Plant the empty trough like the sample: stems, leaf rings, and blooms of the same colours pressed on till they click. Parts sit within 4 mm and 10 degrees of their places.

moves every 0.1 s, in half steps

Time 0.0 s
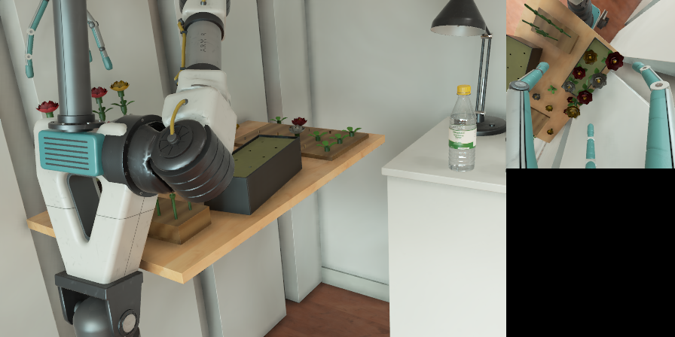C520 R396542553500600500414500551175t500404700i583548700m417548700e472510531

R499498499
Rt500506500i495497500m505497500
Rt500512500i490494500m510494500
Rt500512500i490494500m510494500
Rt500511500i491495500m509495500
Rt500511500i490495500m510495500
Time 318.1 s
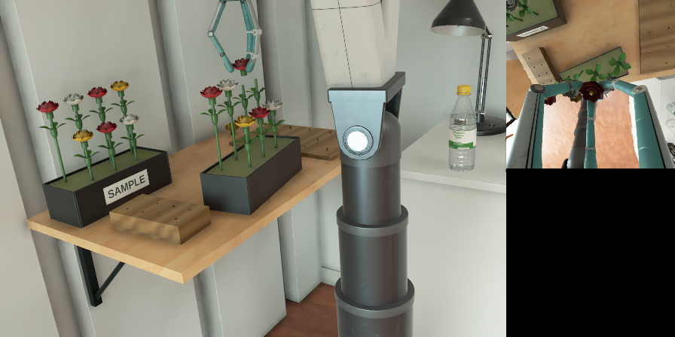C520 R486553561496599491599505515034t500476699i520512699m480512699e563498611

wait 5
R500498494
hold
hold
hold
hold
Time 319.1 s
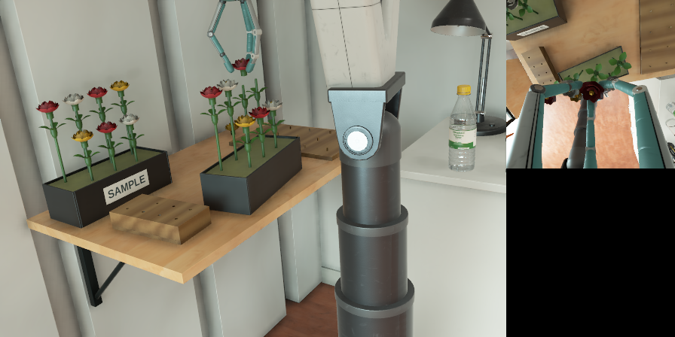C520 R486553561496599490599505515034t500476699i520512699m480512699e563498611

R500502503496500502500
R499506507492500503500
R497514514485500505500
R496518518482500507500
R498520517482500507500
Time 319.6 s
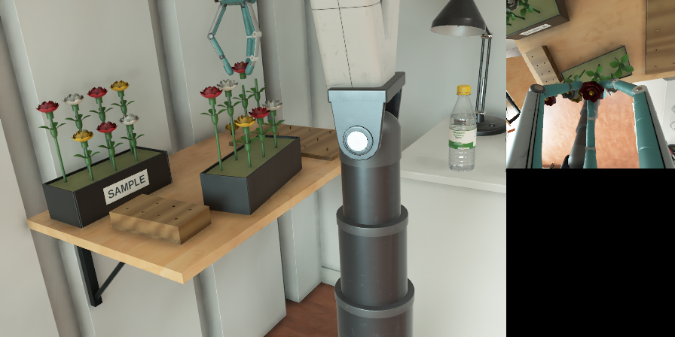C520 R485556563494598483599509514034t500476699i520512699m480512699e568498611

R497520514485500507500
R499518507490500504500
R500518500
R500516497
R500514497
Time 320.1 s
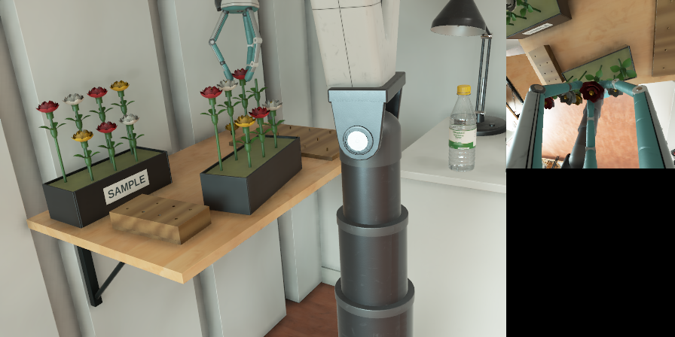C520 R484560564492597477598512514034t500476699i520512699m480512699e573499610

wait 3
R501498496
hold
hold
R501500496
R501504496499500499500
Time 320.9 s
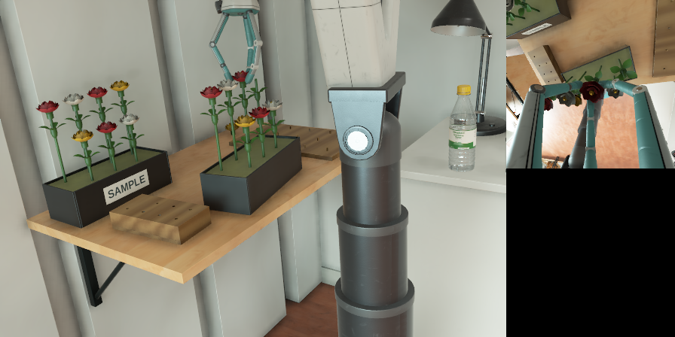C520 R484561564491597477598512514034t500476699i520512699m480512699e573499610

R501506496
R500506497t500497500i503502500m497502500
R500504497t500491500i508504500m492505500
Rt500491500i508504500
Rm495503500
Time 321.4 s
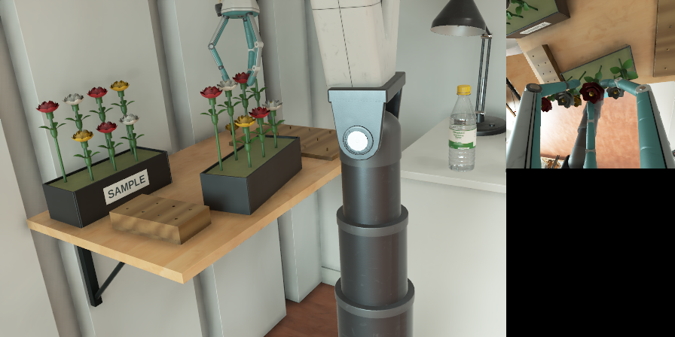C520 R485562564492597476598511514050t500468699i527515699m473516699e573499610

Rm498501500
hold
hold
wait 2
R500496494504500498500
R500492494511500497500
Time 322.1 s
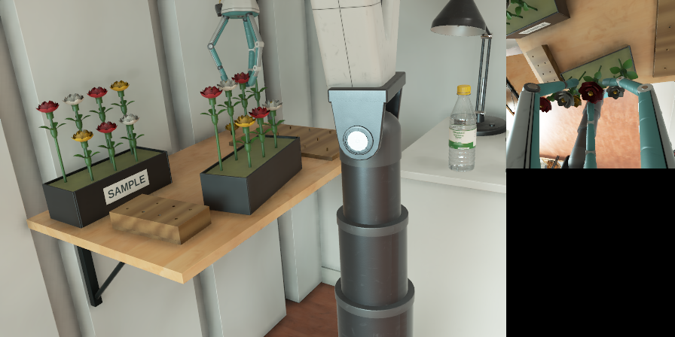C520 R485562564492597477598511514054t500467699i529516699m471517699e573499610

R501488493524500492500
R500486494532500489500
R498482493534500488500
R497478494532500489500
R500470494
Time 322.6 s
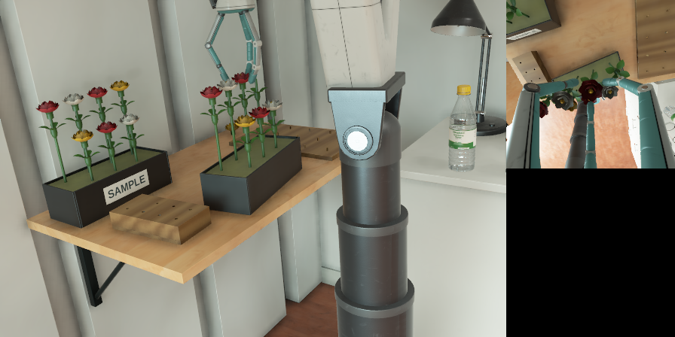C520 R485560564499600496599502515054t500467699i529516699m471517699e562500611

R501464496513500495500t500502500i498499500m502498500
R503464497t500508500i493496500m507496500
R503470497t500511500i490494500m510494500
Rt500511500i490494500m510494500
Rt500501500i498499500m502499500
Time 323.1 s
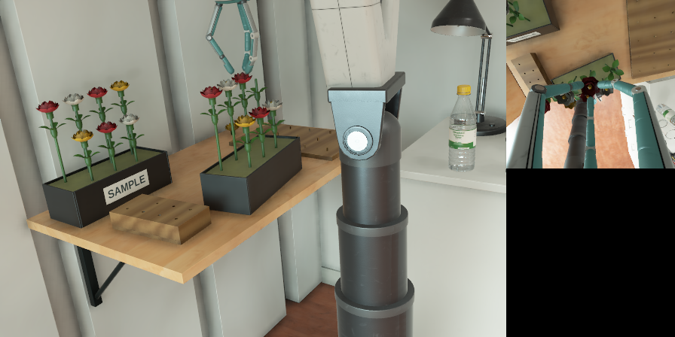C520 R485554565500600500599500515029t500479699i518510699m482510699e558499611

Rt500501500i498499500m502499500
Rt500504500i497498500m503498500
Rt500502500i498499500m503499500
Rt500501500i498499500m502499500
Rt500501500
Ri498499500m502499500
Ri499500500m501499500
Ri498499500m502499500
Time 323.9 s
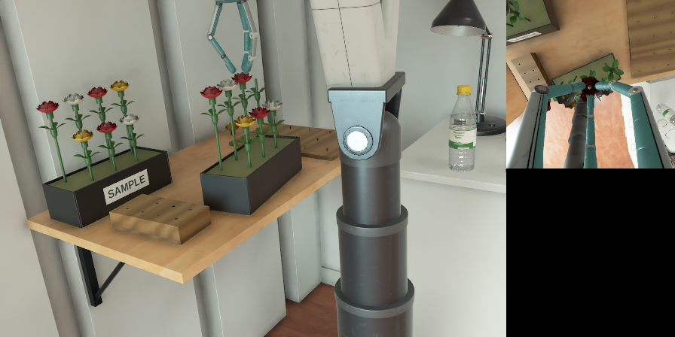C520 R485554565500600499599500515021t500482699i514508699m486508699e558499611

Rt500501500i500500501m499500500
Ri501500500m499500500
Ri501500500
R498500496
R498504496501500501500
R498512496
R500516497
R501520496e517498500
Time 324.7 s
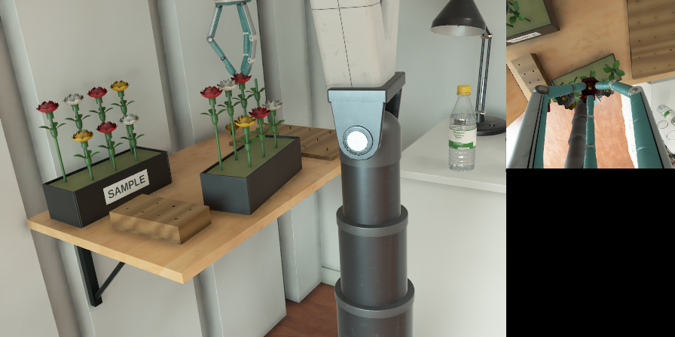C520 R485556565500600500599500515022t500483699i516508699m484508699e558500611

R503522497
R501526499i499500500
R503528500i498500500m502500500
hold
hold
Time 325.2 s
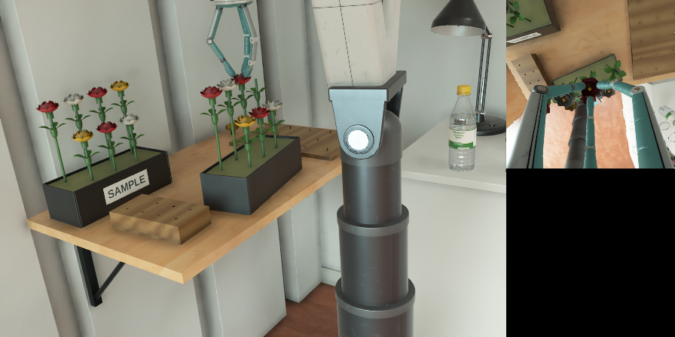C520 R484557564499600500599501515027t500482699i518510699m482510699e559499611

R503518500
R503512500
R503502500
R503492500m504498499
R503486497t500497501i500500499m500500499
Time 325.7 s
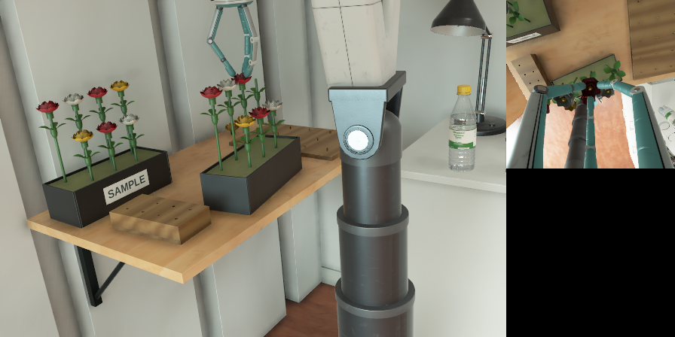C520 R485556565499600500599501515026t500482699i518511700m482510700e559499611

R501482496t500489501i507504500m493504500
R501484496t500484500i512507500m488507500
Ri511506500m489506500
Rt500494500m494504500
hold
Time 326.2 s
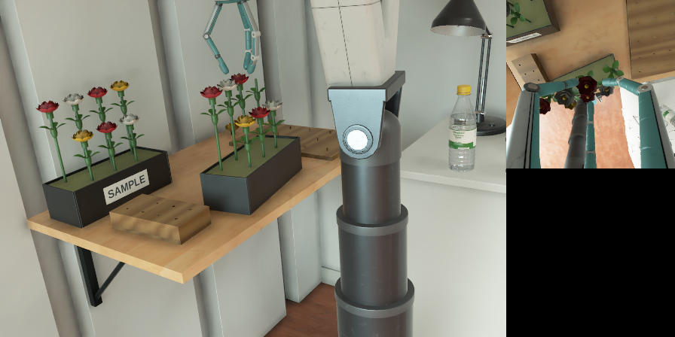C520 R485554565500600500599500515054t500466699i529517699m471517699e558498611

hold
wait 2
R498502493
R496506493
R491516492
R490522490
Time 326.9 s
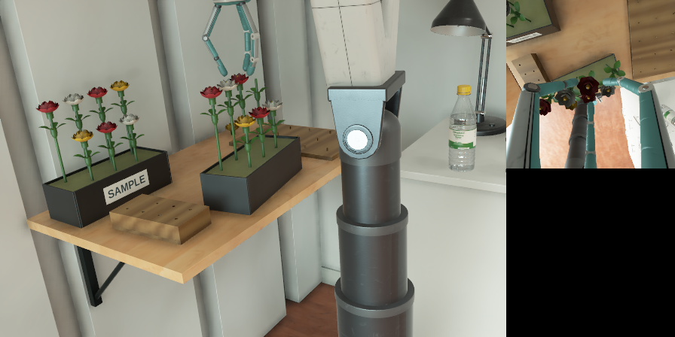C520 R484556564500600500599500515056t500466700i530517699m471517699e557499611

R491524492
R496520493t500503500i498499500m502499500
R501512496t500502500m501499500
R506506497m502499500
R508500500t500501500m500499500
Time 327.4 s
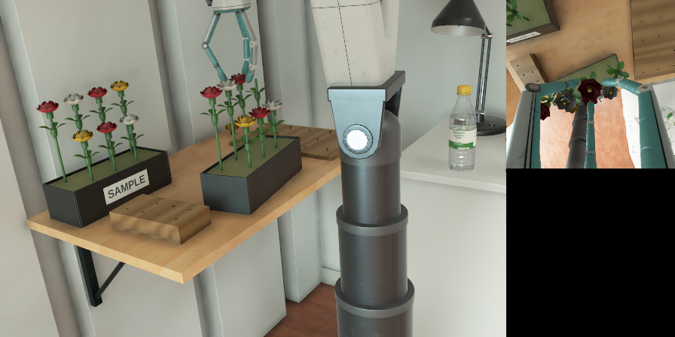C520 R483559564500600500599500515052t500468700i528516699m472516699e556500611

R510498501t500502500i499499500m501499500
R510498501m501499500
R510498501i498499500m502499500
R507498498
Ri499500500
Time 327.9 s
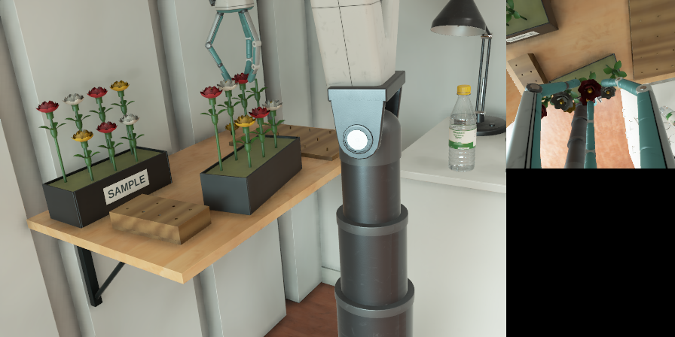C520 R485559565500600500599500515048t500470700i526515699m474515699e559500611

hold
hold
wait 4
Rt500496500i504502500m496502500
hold
hold
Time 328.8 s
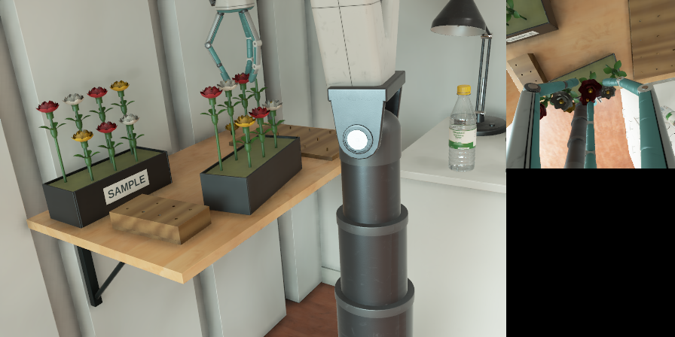C520 R485559565500600500599500515055t500466700i530517699m470517699e559500611

hold
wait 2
R501486496
R501470499500502500500
R500444500500508500500
R499426507500516500500t500499500i501500500m499501500
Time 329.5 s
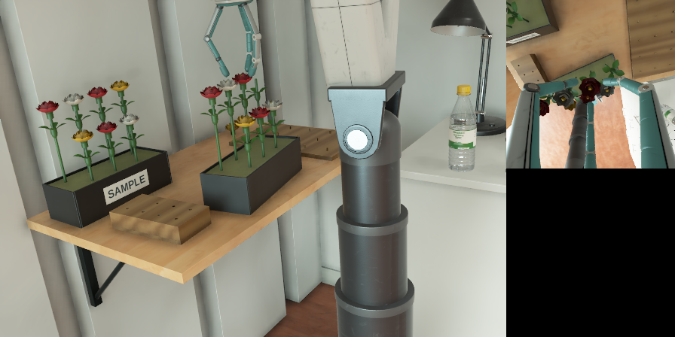C520 R485554565500600500599500513056t500466700i530517699m470517699e558499611

R495428528503526500500
R493442554503536500500
R489472581504544501500
R486500598504550501500
R485524605504552501500
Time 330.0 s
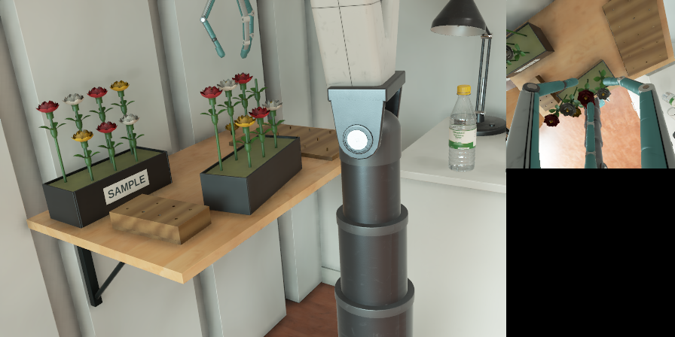C520 R483547578499600502599501487058t500465700i531517699m469518699e561496611

R485540608504552501500
R485550605506552503500
R485556602504554504500
R487558601506554506500
R485560599504554504500
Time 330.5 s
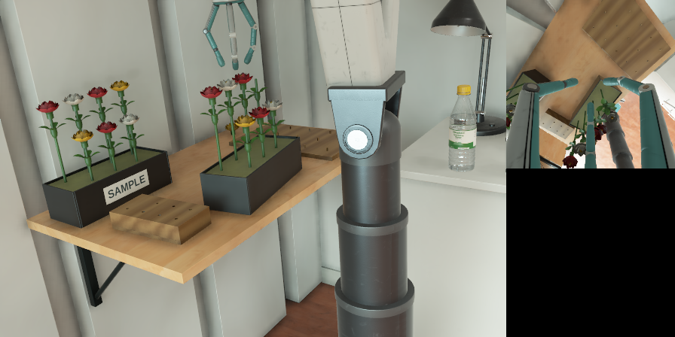C520 R480558599499600504588503453058t500465700i531517699m469518699e567498611

R485562599506554506500
R486564598504554504500
R488566596506552506500e506504500
R486568595506552506500e497506500
R486568595506552506500e492512500
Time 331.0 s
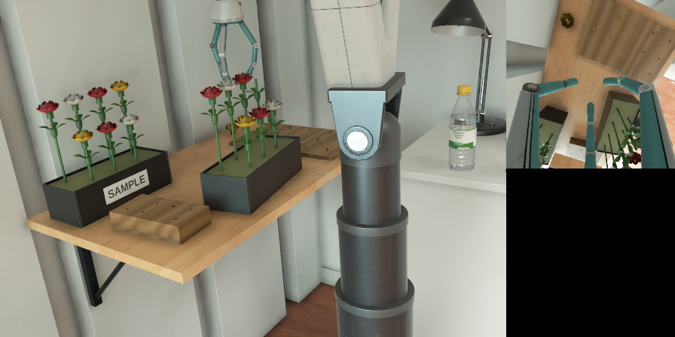C520 R477571619498600507566506425058t500465700i531517699m469518699e567499611

R485568594504554507500
R488570594504554507500
R486570592504554507500
R488572591504552507500
R488572591504552507500
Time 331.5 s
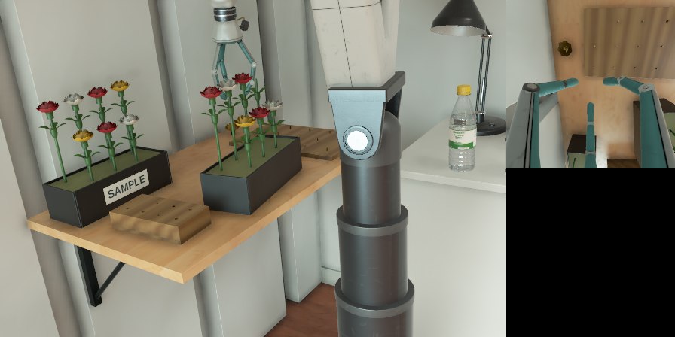C520 R474585638497600510535510407058t500465700i531517699m469518699e563503611

R488572591504552507500
R488572591504554507500
R486574589504554507500
R486574589503552508500
R486574587504552510500
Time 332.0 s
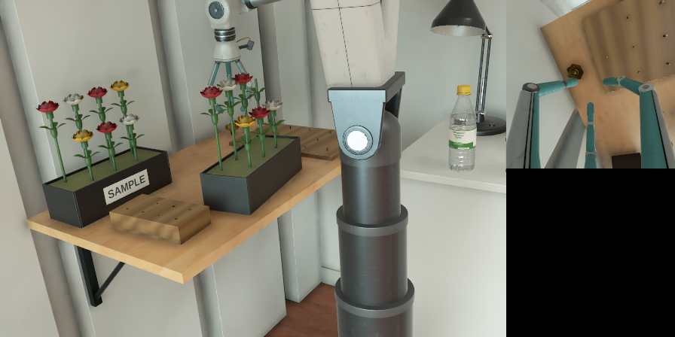C520 R471600656497599512500512401058t500465700i531517699m469518699e555509610

R489568584504550510500
R491558567504542507500
R495542548504530504500
R496524527503518503500
hold
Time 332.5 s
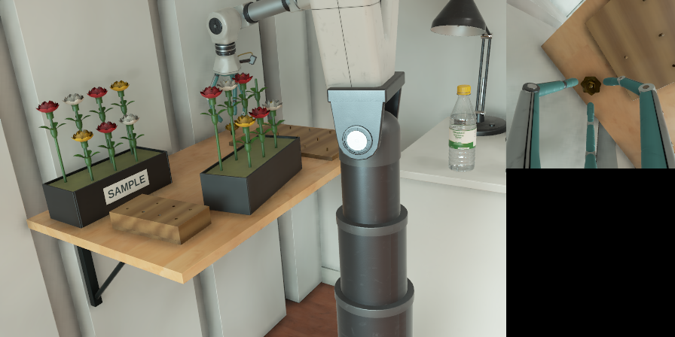C520 R470610668497599514477513404058t500465700i531517699m469518699e545515608

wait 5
R503494497
hold
hold
hold
hold
R500504494
R498514493501500501500
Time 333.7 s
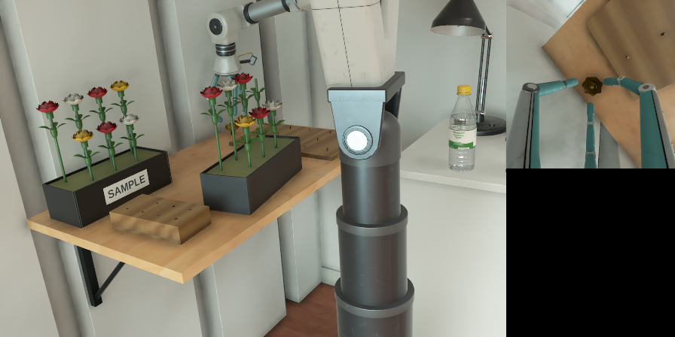C520 R470610668496599515476513404058t500465700i531517699m469518699e545515608

R498528496
R499536499
R500534500
R500528500t500503500i498499500m502499500
R501522499t500509500i493496500m507496500
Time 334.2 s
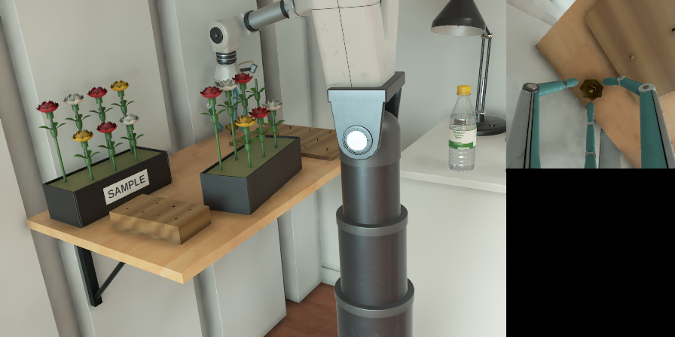C520 R469616669496599515476514404057t500465700i530517699m470518699e543518607

R501518499t500511500i490495500m510494500
R500514500t500502500i498499500m502499500
R500510500t500501500i498499500m502499500
R500506497t500502500i498499500m503499500
Ri498499500m503499500
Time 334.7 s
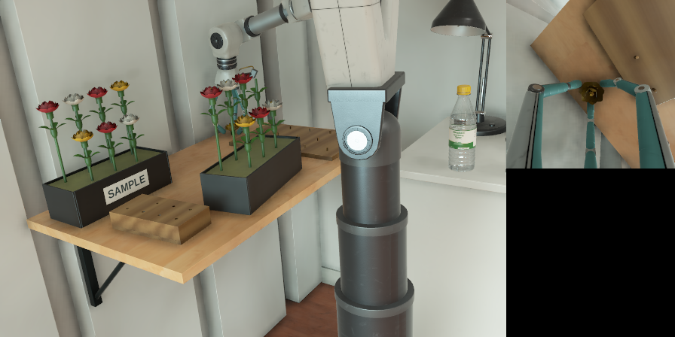C520 R469620669496599515476514404040t500474700i523513699m477513699e541520606

Ri499499500m501499500
Rt500501500i499500500m500499500
Rt500502500i498499500m501499500
Rt500501500i499499500
Rt500499500
Rt500499500
R501494496
R501484496
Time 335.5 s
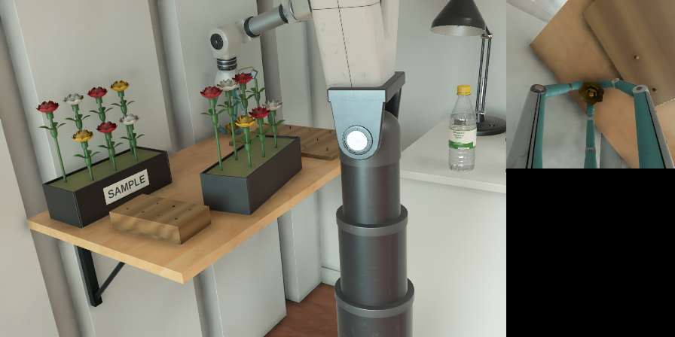C520 R469620669496599515476514404034t500477700i521512699m480512699e541520606

R501470496
R503450494500496500500
R505434489500488497500
R511428471498476496500
R516426452497464494500
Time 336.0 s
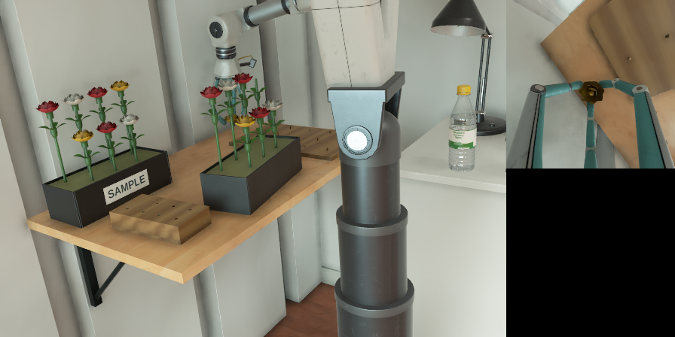C520 R470611667496599515483514402034t500477700i521512699m480512699e545516608

R521430437497456494500
R525434427497450494500
R528438422497448494500
R527442420497448494500
R528442419496448493500
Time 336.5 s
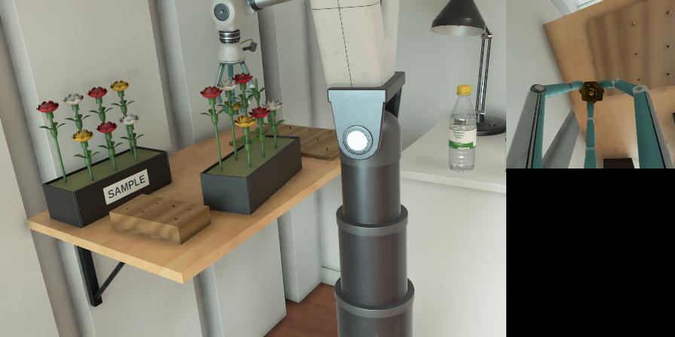C520 R474599653495599512516513402034t500477700i521512699m480512699e558510610

R528444419496448493500
R528444419496448493500
R528446419497448494500
R528446419496448496500
R528448419496448496500
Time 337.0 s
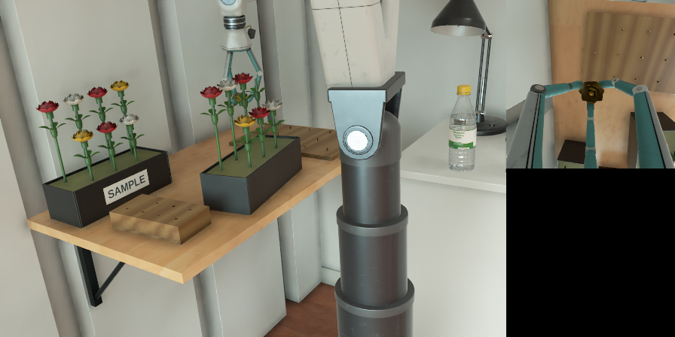C520 R479589638495600508549510414034t500477700i521512699m480512699e568505610

R529448417496448496500
R529450417497448497500
R528450416497450497500
R528450416497448497500
R529450417497448497500
